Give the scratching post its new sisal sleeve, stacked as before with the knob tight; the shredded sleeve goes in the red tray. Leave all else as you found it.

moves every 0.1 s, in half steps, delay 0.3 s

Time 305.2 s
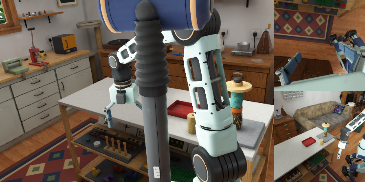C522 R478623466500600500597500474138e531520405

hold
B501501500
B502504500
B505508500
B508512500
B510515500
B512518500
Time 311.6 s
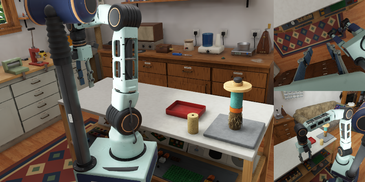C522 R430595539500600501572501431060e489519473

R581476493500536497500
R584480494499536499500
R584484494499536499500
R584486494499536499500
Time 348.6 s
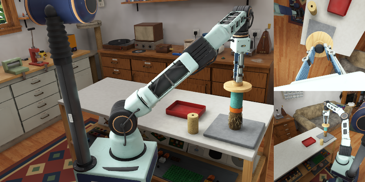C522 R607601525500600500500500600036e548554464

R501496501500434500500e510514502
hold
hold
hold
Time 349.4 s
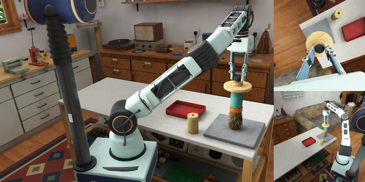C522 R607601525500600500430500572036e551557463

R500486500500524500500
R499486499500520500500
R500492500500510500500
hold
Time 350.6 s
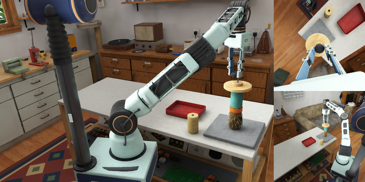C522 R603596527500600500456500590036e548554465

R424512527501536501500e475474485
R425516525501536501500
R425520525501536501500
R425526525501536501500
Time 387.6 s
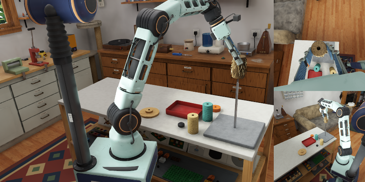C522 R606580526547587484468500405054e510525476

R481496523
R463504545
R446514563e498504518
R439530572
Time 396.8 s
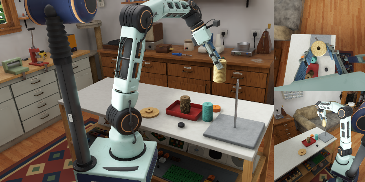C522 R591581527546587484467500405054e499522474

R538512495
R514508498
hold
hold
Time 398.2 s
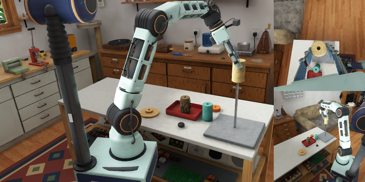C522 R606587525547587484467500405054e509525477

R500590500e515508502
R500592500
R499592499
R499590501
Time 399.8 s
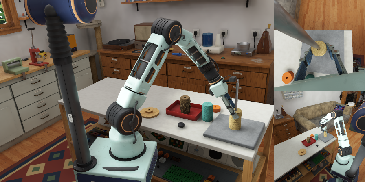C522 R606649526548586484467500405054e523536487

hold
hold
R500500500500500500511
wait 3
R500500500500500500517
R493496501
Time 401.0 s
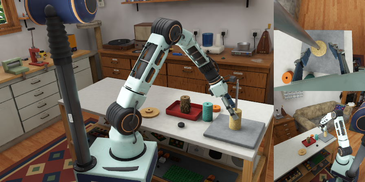C522 R606649526548586484467500405082e523536487

R456446568499496501500
R467454582499496501500
R478460588500496500500
R487472596500494500500
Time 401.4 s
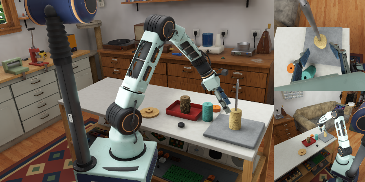C522 R597640532548586485470501405082e516532487

R493482599500494500500e522534545
R500498600500494500500
R506510601
R507528597501494499500
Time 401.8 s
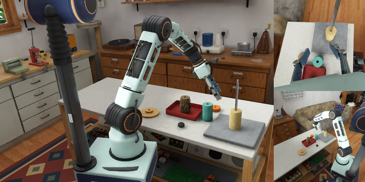C522 R591630554548587487474500403082e517536496

R509546587501492499500
R511564568501494499500
R510580558501494499500
R508586539501494499500
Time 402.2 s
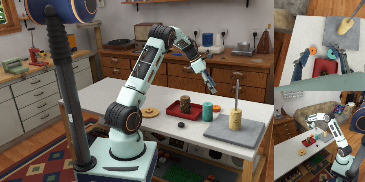C522 R592634576548587488477499403082e522550510

R506584521501494499500e516542520
R504564510
R500542503
R499520501501498499500
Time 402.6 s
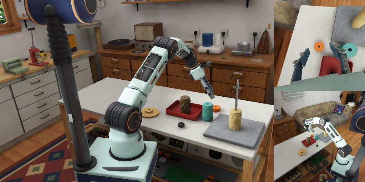C522 R594652587549587490481499402082e525563519

hold
hold
hold
R507512496
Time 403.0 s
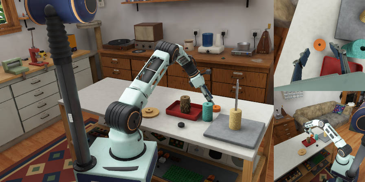C522 R594659588549586491482500402082e526565521

R514524495
R523538495
R524542497501498501485
R519536497
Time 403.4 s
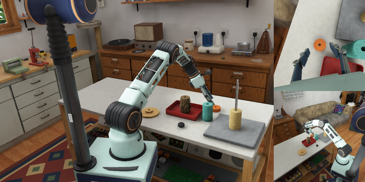C522 R595660587550586491483500402082e526565520

R513522496
R504510499
hold
hold
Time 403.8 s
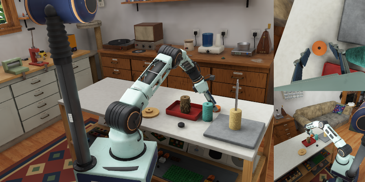C522 R599669586549587492483500401074e529571521

R500500500500500500482
hold
hold
hold
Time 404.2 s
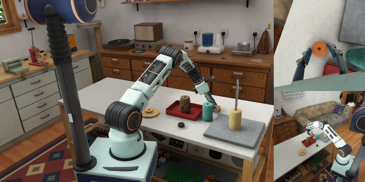C522 R600670586549587492483500401067e529571521

hold
hold
hold
hold
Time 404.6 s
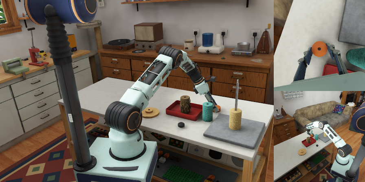C522 R600670586549587492483500401058e529571521

R500486500
R501470499
R502444493500502500500
R502424485500504500500
R503408473500506500500e496450469
R503406465500506500500e495446462
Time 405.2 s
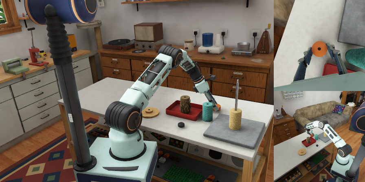C522 R600665586549587492483500401058e528568520

R505406458499506501500e490446460
R506408454e488448460
R506410451499504499500e488448457
R505412446499506499500
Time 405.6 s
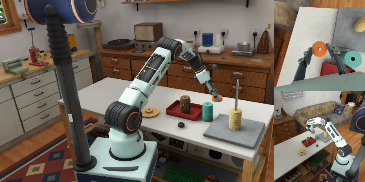C522 R601648581549587491480501402058e527558514

R505412444499506501500
R507416439499506501500
R507420437500506500500
R507420434500506500500
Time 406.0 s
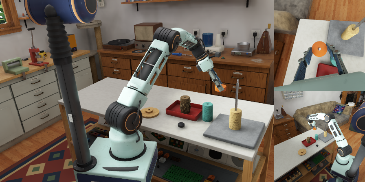C522 R602628570549586489477501403058e524546504

R507424431499506501500
R509430427499506501500
R509436421
R508444414500504500500
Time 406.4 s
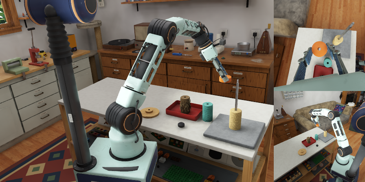C522 R603607554548587487473501404058e518535491

R509468413499506501500
R509492421e485482460
R507510445497504500500
R503516468
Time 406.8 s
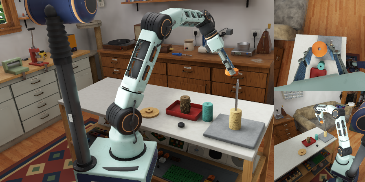C522 R605596538548587486470501405058e513529483

R500512489
hold
hold
hold
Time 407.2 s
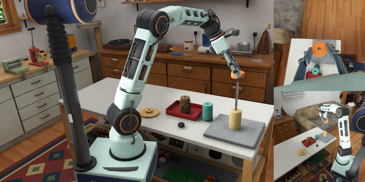C522 R606597526547587484468500405058e510526477

R500508500
R500514500
R500518500
R501518501
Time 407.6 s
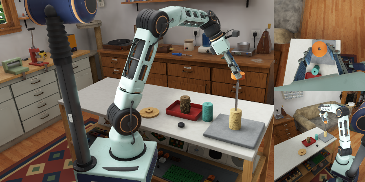C522 R606597525547587483468500405058e510526477

R500526500503500500500
R500538500
R500558500
R499578501
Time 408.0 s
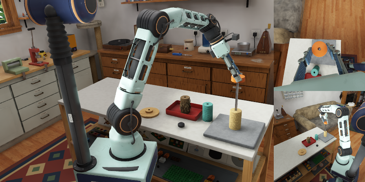C522 R606601525547587484467500405058e510526477

R500584500
R500586500
R499588501e528518512
R500584500
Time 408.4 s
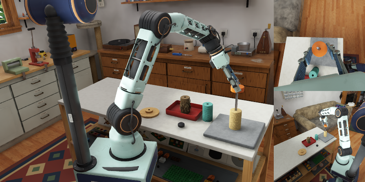C522 R606615525547587484467500405058e512527478

R499566499
R497548500
R499530501
R500516500
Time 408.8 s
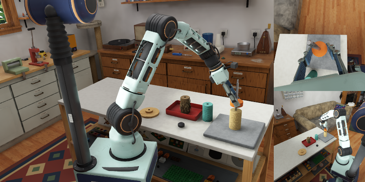C522 R606635525547587484467501406058e519532483

hold
hold
R500500500
hold
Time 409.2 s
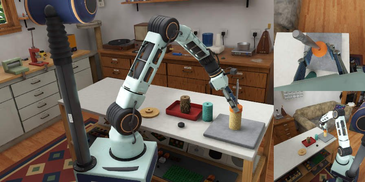C522 R606639526547587484467501405058e520533484

hold
hold
R500500500500500500511
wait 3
R496498501500500500509
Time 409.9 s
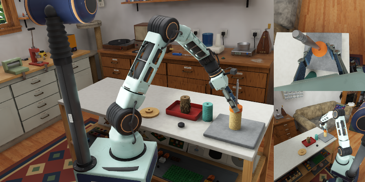C522 R606639526547587484467501405062e520533484

R487490504
R473484514
R450480535
R437484555
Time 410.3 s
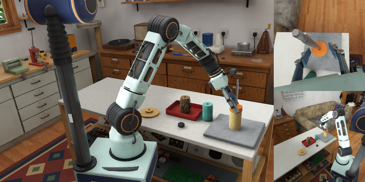C522 R606639526547587484467501405078e520533484

R432496574
R436510581
R438518587
R441522587e504524548
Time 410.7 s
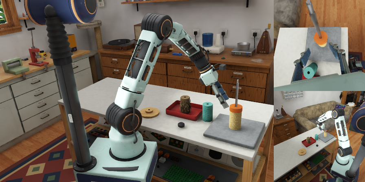C522 R594635535548587485468501405078e514531486

R446524580e505526547
R453520567e501524543
R464512547
R478506526
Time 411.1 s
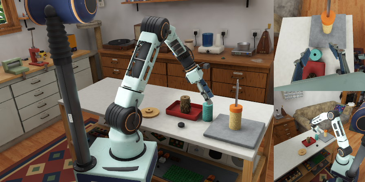C522 R581639553547587484467500406078e513534495

R493502510
hold
hold
hold
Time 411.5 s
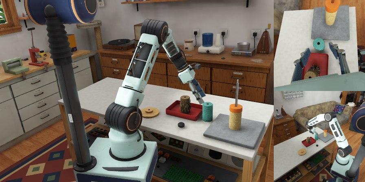C522 R574642563547587484467500405078e513538502

R504508499
R509518498
R519532494
R523542492
